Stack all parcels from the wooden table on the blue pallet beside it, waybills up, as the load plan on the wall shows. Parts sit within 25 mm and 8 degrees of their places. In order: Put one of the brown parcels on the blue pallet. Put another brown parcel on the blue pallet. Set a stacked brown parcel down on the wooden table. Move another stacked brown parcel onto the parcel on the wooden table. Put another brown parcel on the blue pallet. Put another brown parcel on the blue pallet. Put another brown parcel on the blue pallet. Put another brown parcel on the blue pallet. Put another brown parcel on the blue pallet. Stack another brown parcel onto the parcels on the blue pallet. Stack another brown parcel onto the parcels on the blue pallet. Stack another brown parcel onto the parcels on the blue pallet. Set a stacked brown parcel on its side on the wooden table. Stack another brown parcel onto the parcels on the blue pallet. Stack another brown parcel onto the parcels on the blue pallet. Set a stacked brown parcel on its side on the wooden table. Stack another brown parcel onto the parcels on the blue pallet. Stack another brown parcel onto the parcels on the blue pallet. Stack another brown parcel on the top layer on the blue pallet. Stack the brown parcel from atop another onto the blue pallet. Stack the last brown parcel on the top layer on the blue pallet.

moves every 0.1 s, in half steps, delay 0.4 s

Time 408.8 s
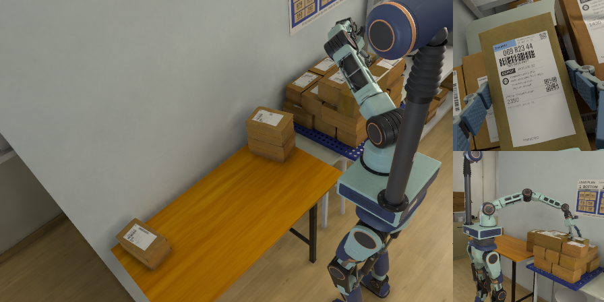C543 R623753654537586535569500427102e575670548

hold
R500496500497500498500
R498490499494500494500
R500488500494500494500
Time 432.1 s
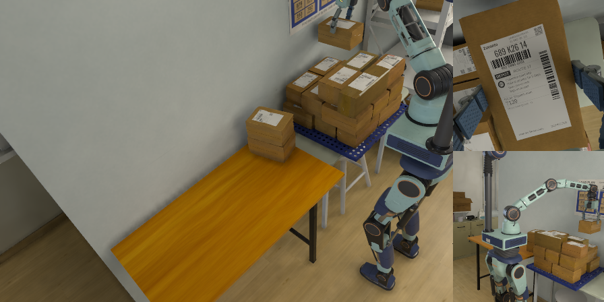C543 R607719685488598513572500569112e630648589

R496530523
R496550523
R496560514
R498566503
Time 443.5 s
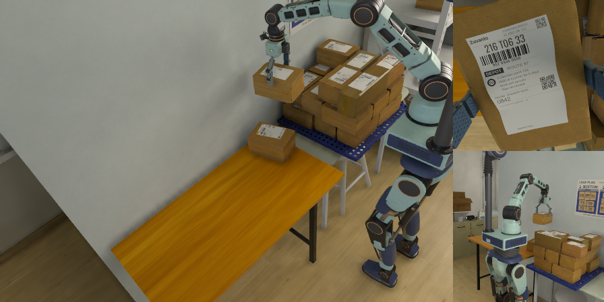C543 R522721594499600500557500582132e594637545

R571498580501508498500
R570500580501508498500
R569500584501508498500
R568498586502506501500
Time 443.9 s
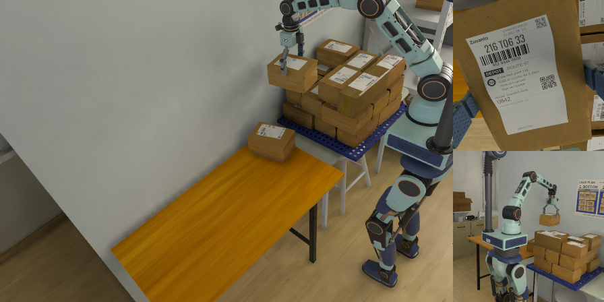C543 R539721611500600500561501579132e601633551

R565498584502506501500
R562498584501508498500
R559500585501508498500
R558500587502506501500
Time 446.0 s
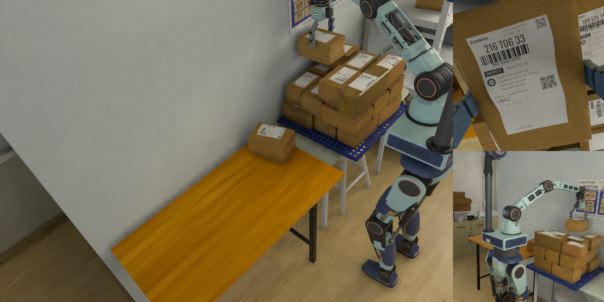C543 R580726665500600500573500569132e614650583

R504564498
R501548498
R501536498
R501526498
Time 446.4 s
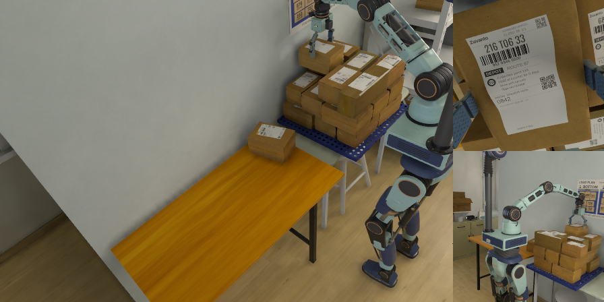C543 R580740664500600500573500569132e612653584

R501520498
R500510500
hold
hold
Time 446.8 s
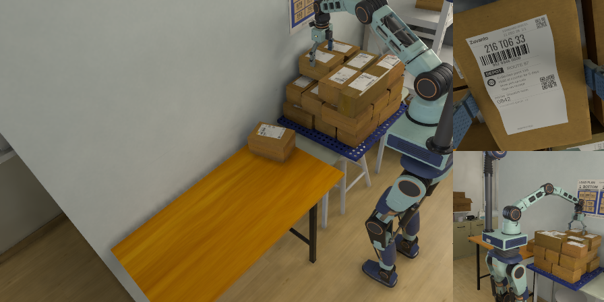C543 R580752664500600500573500569132e610656585

R500498500
hold
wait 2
R500500500500500500510
hold
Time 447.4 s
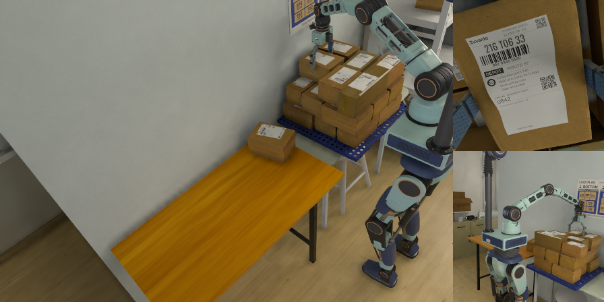C543 R580754664500600500573500569132e610657586

hold
hold
hold
R500498500501500498500
R498494499505500496500
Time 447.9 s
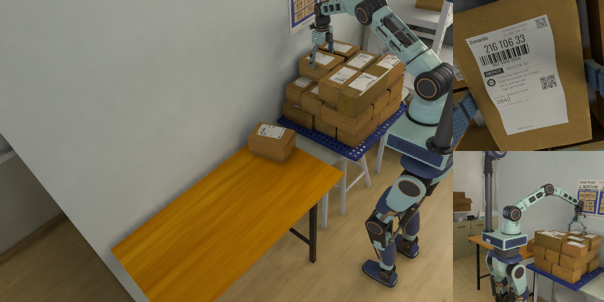C543 R580754664500600500573500569138e610657586

R498492499506500494500
R501488498507500492500
R500488500507500492500
R498486499507500492500
R502488501507500492500
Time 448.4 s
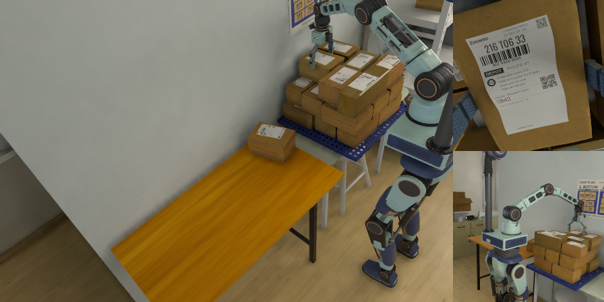C543 R580754664501600502573498569138e610656585

R504488505506500494500
R509492508505500496500
R515498513
R515502513
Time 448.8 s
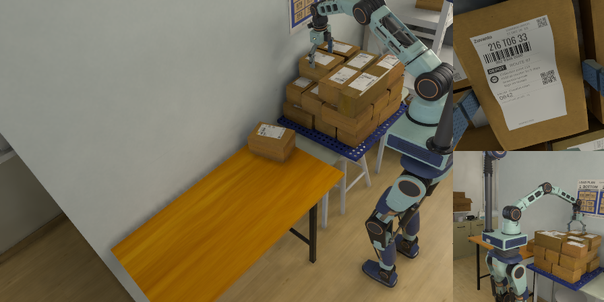C543 R580751664507600506572490568138e607654582

hold
hold
R500500500
R498492499
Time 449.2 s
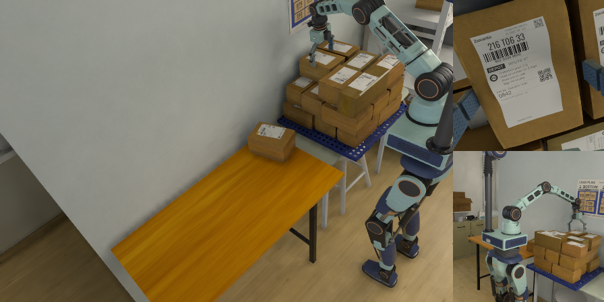C543 R582749665510599510572486568138e606653581

R497478498
R494458494
R495438493
R485444478499498502500
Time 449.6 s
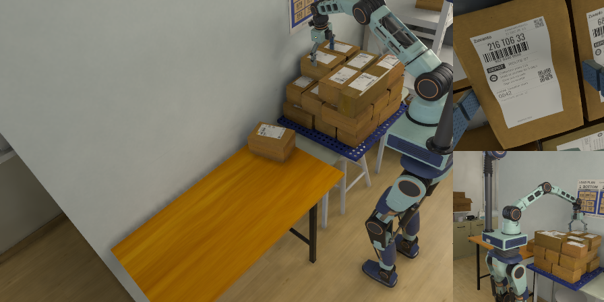C543 R583750666510599510572486568138e607654581

R465476445497496501500
R448508419497494501500
R441522410496492502500
R446526413496494502500
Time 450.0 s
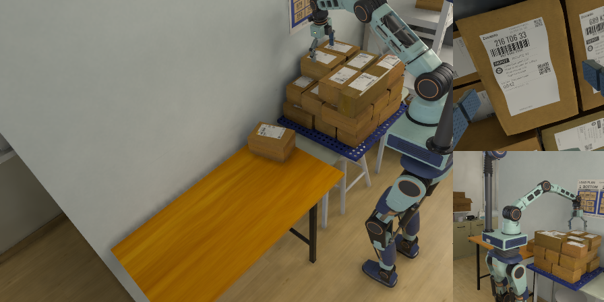C543 R582741665510599510572486568138e608650579

R447528416496494502500
R443528414496494502500
R443528414496494502500
R447530416496494502500
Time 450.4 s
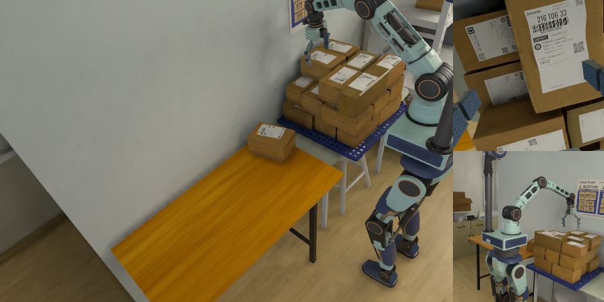C543 R572740650508599509569488571138e605643570

R445530415496492502500
R445528415496492502500
R445528415496494502500e474502464
R445528415496494502500
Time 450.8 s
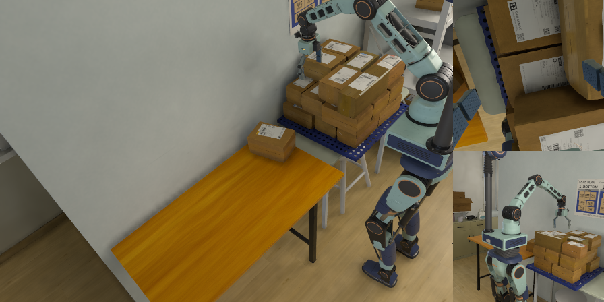C543 R560746631506600507566491574138e601639561

R446530413496494502500
R447528416496494502500
R445530415496492502500
R445532415496492502500
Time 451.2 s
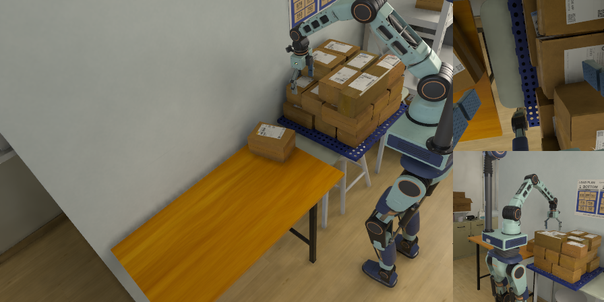C543 R548753613504600505562493578138e597638553

R447532416496494502500
R448536419496494502500
R451540425496494502500
R461540440498496503500
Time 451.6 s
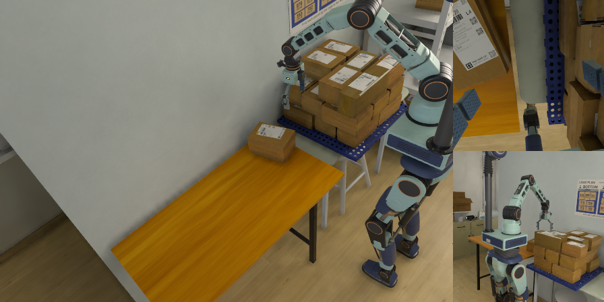C543 R536759593502600503558496581138e591640546

R477538464
R489528482499498502500
hold
hold
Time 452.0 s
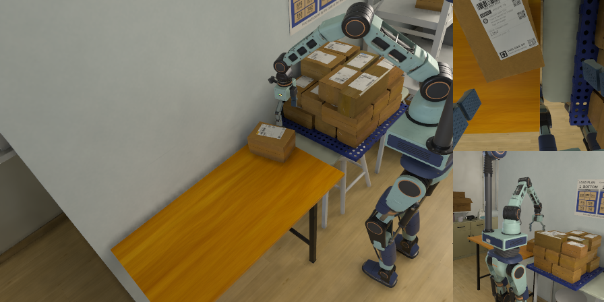C543 R524768575501600501554499584138e585645541

R500500500
hold
R494506506
R483514513497500501500
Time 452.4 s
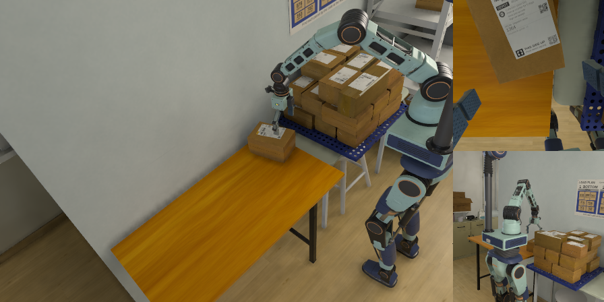C543 R521774570500600500553500585138e582648539

R465530524494500503500
R448544534492500507500
R443552539492500507500
R450552534493498505500
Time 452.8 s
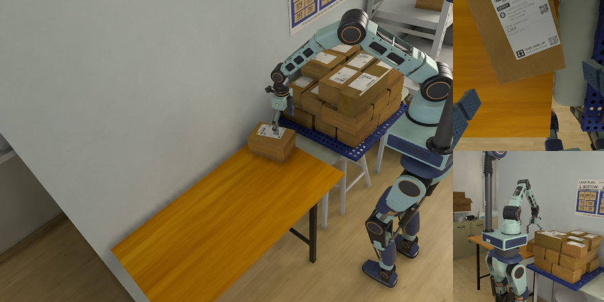C543 R520774571500600500553500585138e582648540

R465550521495498504500
R482546511498500503500
R492540502
R493528496
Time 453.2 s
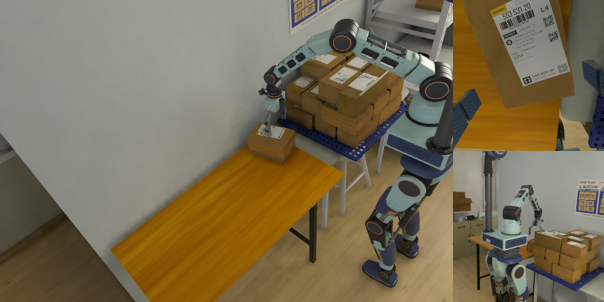C543 R510783577497600495553506585138e576662548

R493516492
R495508493504500500500
R496506495506500497500
R498506496506500497500
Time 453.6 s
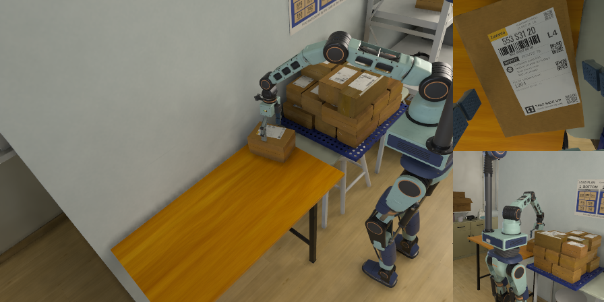C543 R506793580496600492552509585138e573673553

R499506497506500497500
R501508498507500495500
R500512500506500497500
R500520500
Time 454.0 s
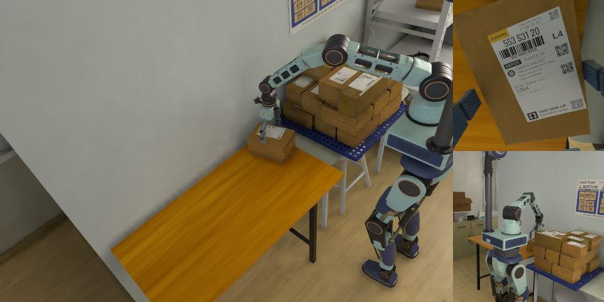C543 R505795579497600495552506585138e572675551

R500520500500500500500
R500510500
hold
R500500500
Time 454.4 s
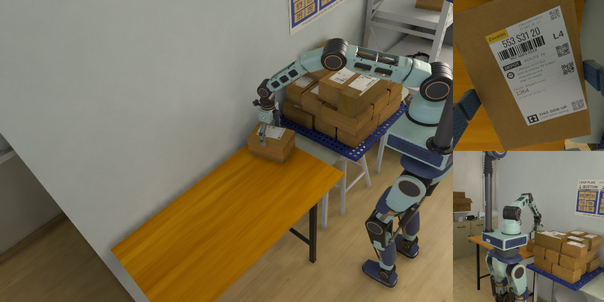C543 R504797579500600500553500585138e570677547

hold
R500500500500500500490
hold
hold
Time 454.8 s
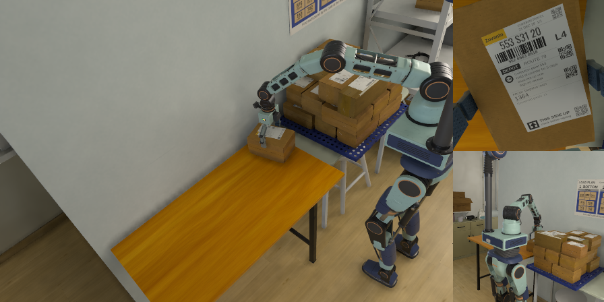C543 R505799579500600500553500585138e569679547

hold
hold
hold
R498502499500500500494
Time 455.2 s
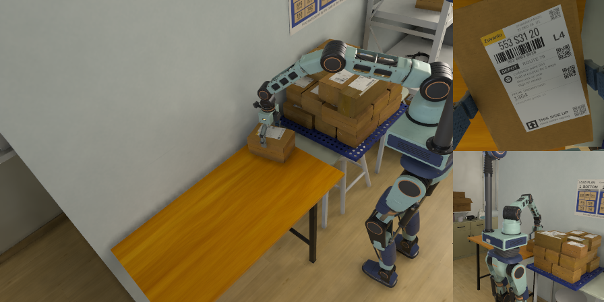C543 R505799579500600500553500585133e569679547

hold
hold
hold
hold
R500486500
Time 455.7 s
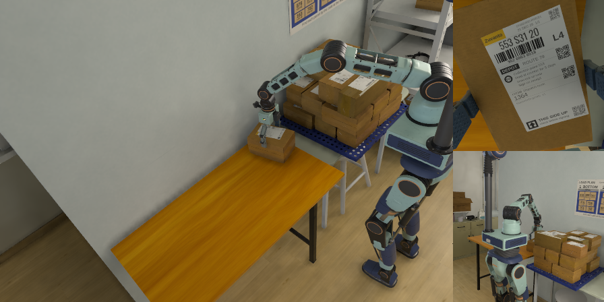C543 R505799579500600500553500585132e569679547

R500464500
R499432502
R502410501
R503398502
R507392504e522438485
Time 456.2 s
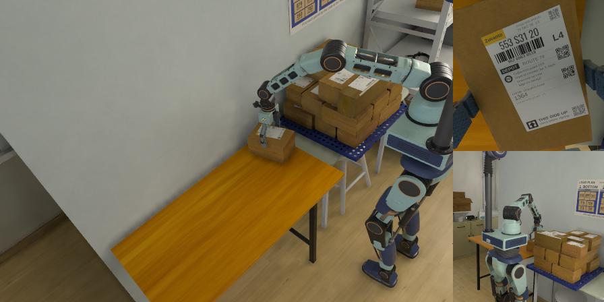C543 R505798579500600500553500585132e570678547

R516394512500502500500
R528398523500504500500
R542404536498506499500
R552412542499506497500
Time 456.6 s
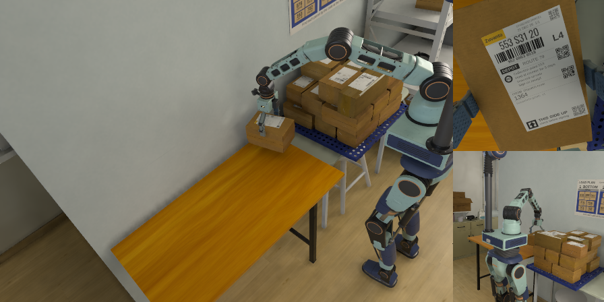C543 R505778579499600500553500585131e573666546

R557420545501506498500
R559420550500508500500
R557420554500508500500
R553424556500508500500
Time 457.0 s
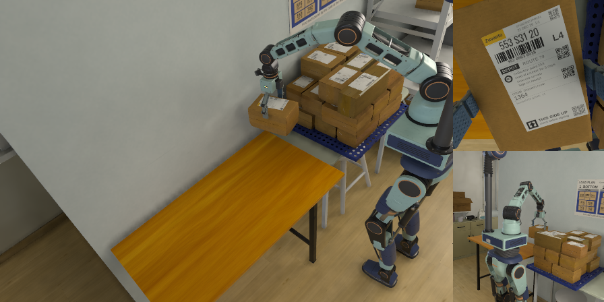C543 R512757585499600500555501583131e581652545

R552424558501508498500
R552424558501508498500
R549424559500506500500
R549420563500506500500
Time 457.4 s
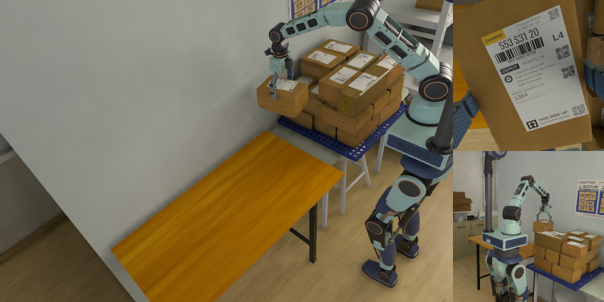C543 R524739596499600500560500580131e591641547

R547424562500508500500
R544424564500508500500
R543424566500508500500
R543426566501508498500
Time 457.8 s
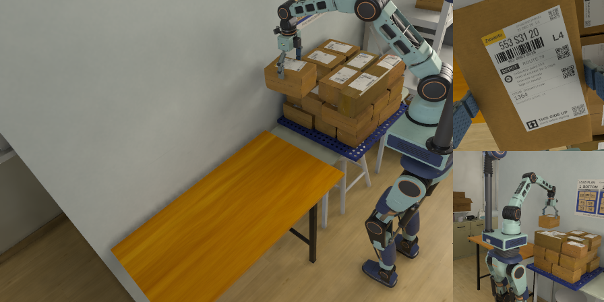C543 R536723609499600500564500577131e599635550

R540426567501508498500
R537428568502506501500
R531448566502506501500
R524474558500506500500
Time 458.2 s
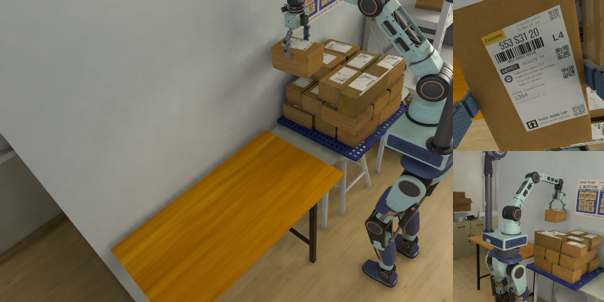C543 R545706623499600500569501573132e604634556

R512532535
R502582513
R498598499
R499596497
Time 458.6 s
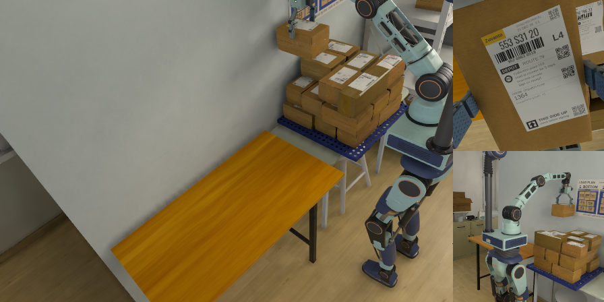C543 R553693638500600500572500569131e605641567

R501574498e490494485
R501546498e492498491
R501520498
hold
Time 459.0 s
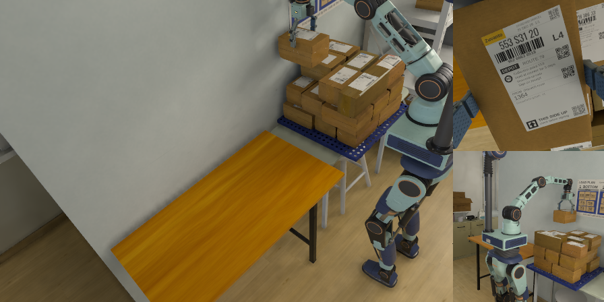C543 R554710641500600500573500569132e605643569

hold
hold
hold
R500514500
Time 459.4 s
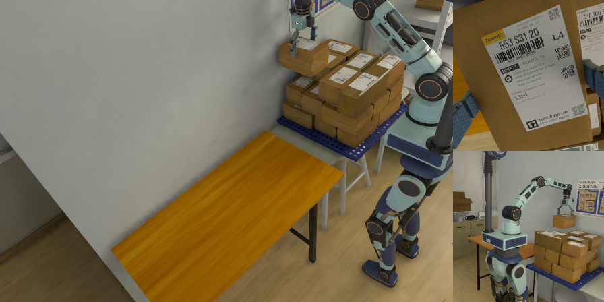C543 R554720641500600500573500569132e603642568

R500534500
R499550497
R501558498
R502566497
R501568498
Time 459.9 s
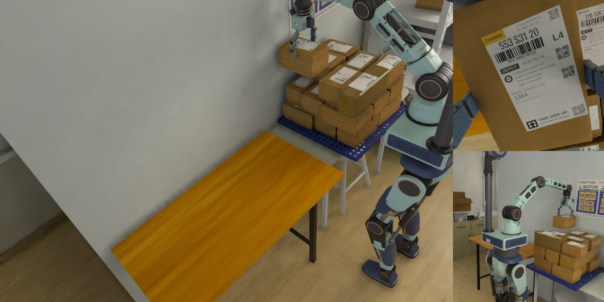C543 R554724641500600500573500569132e603643568

R502566497
R504562498
R504548498
R503536499
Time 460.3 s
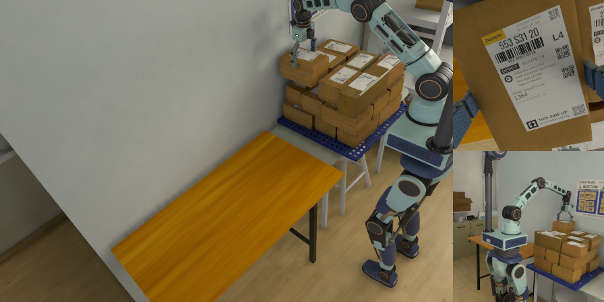C543 R554736640500600500573500569132e602645569

R500524500
R500520500
hold
hold
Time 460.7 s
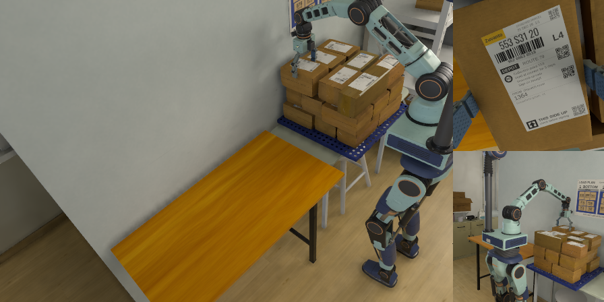C543 R555749640500600500573500569132e600648570

R500498500
hold
hold
hold
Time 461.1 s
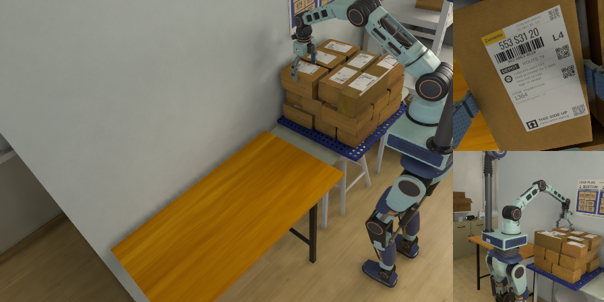C543 R555752640500600500573500569132e599650571

R500500500500500500510
hold
hold
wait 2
R500498500501500498500
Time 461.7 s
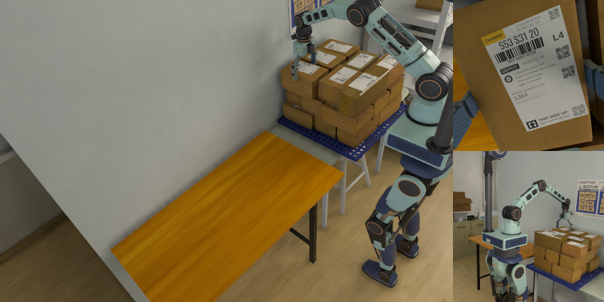C543 R555752640500600500573500569134e599650571

R501496498505500496500
R501492498507500492500
R500488500507500492500
R500488500507500492500
R500488500507500492500
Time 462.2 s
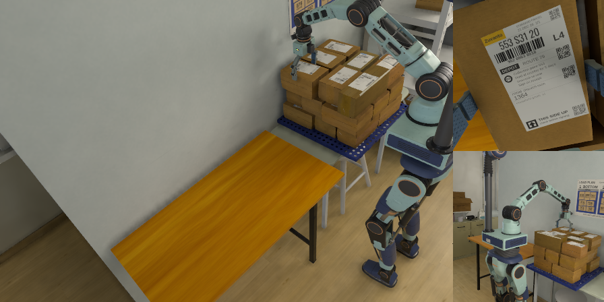C543 R555752640501600501573499569138e599650571

R500488500506500494500
R502490501506500494500
R508494507
R514498512501500498500
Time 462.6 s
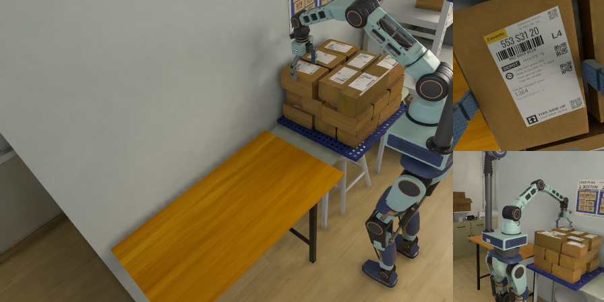C543 R555750640506600506572491569138e597649568

R514500512
hold
hold
R498486499
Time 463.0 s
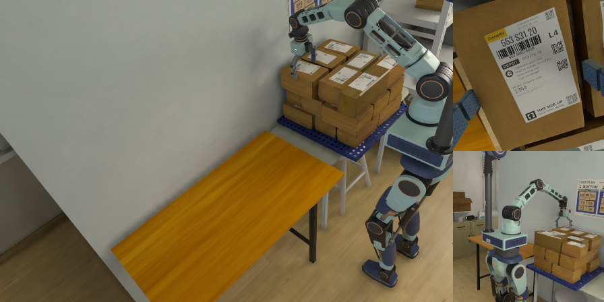C543 R556748641509599509572487568138e595648566

R496470495
R490458478500498500500
R485458459500496500500
R476472433499492502500
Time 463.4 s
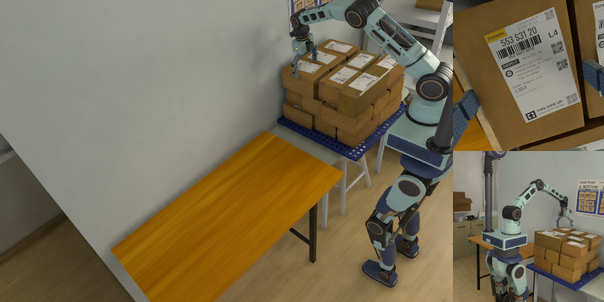C543 R557748642510599509572487568138e596648567

R470490411497490501500
R467498402496490500500
R465498401497490501500
R467498402497488501500
